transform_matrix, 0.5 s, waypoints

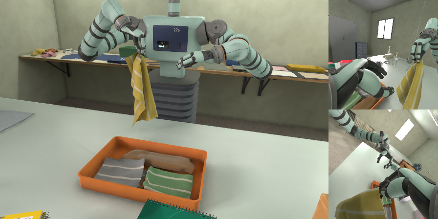R 433 -36 360, -7 17 -98, 39 91 13, 0, tips 12 38 104, 18 41 105, 3 39 106. L 464 137 331, -28 -78 -56, -89 43 -17, 32, tips 13 -17 104, 18 -61 105, 4 -62 105. Base. Camera 1253 263 470, -90 -22 -37, -25 97 3
right matrix: -0.918 0.391 -0.073 0.433 0.374 0.911 0.172 -0.036 0.134 0.130 -0.982 0.360; gripper: 0.000; thumb: 0.012 0.038 0.104; index: 0.018 0.041 0.105; middle: 0.003 0.039 0.106
left matrix: -0.374 -0.886 -0.275 0.464 -0.451 0.433 -0.781 0.137 0.810 -0.168 -0.561 0.331; gripper: 0.032; thumb: 0.013 -0.017 0.104; index: 0.018 -0.061 0.105; middle: 0.004 -0.062 0.105
base: 0.000 0.000 0.000

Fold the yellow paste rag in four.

right matrix: -0.986 0.136 -0.100 0.427 0.125 0.986 0.110 -0.023 0.113 0.096 -0.989 0.361; thumb: 0.018 0.072 0.082; index: 0.015 0.016 0.091; middle: 0.005 0.026 0.098
left matrix: -0.383 -0.852 -0.357 0.475 -0.419 0.504 -0.755 0.137 0.824 -0.140 -0.550 0.340; thumb: 0.013 -0.016 0.104; index: 0.018 -0.062 0.105
